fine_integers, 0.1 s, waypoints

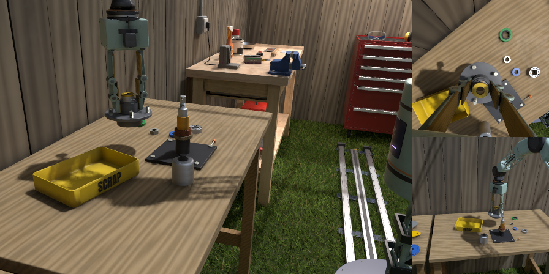R 940 265 150, -1 0 -100, -72 -69 1, 55. Base. Camera 423 1234 460, 25 -90 -36, -96 -28 3
94045,26478,15014,28876,-12277,-172,5527,0,0,0

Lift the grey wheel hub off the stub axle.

94045,26478,8214,28991,-12223,9,4568,-1,-50,1
